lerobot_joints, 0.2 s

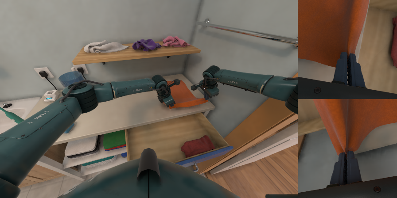R joints 89 42 -105 69 -108 75 -72, 598 -380 967, 18 -32 -93, 96 27 9, 3. L joints 79 2 -92 68 -101 54 -10, 536 -138 969, 21 -44 -87, -96 -25 -10, 4. Torso joints 472. Base. Head 0 43. Camera 112 0 1405, 73 0 -68, 0 -100 0
{"right_j1.pos": 88.9, "right_j2.pos": 42.4, "right_j3.pos": -105.1, "right_j4.pos": 69.2, "right_j5.pos": -107.6, "right_j6.pos": 75.1, "right_j7.pos": -72.5, "right_grip.pos": 3, "left_j1.pos": 78.8, "left_j2.pos": 1.9, "left_j3.pos": -91.7, "left_j4.pos": 67.6, "left_j5.pos": -100.8, "left_j6.pos": 54.5, "left_j7.pos": -9.9, "left_grip.pos": 3, "t1.pos": 471.6, "forward.pos": 0.0, "left.pos": 0.0, "turn_left.pos": 0.0, "pan.pos": -0.1, "tilt.pos": 42.9}

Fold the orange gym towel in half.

{"right_j1.pos": 92.6, "right_j2.pos": 46.9, "right_j3.pos": -103.3, "right_j4.pos": 78.2, "right_j5.pos": -107.6, "right_j6.pos": 76.8, "right_j7.pos": -69.2, "right_grip.pos": 3, "left_j1.pos": 83.5, "left_j2.pos": 5.6, "left_j3.pos": -92.3, "left_j4.pos": 77.2, "left_j5.pos": -104.1, "left_j6.pos": 57.4, "left_j7.pos": -3.1, "left_grip.pos": 3, "t1.pos": 471.7, "forward.pos": 0.0, "left.pos": 0.0, "turn_left.pos": 0.0, "pan.pos": -0.1, "tilt.pos": 42.9}
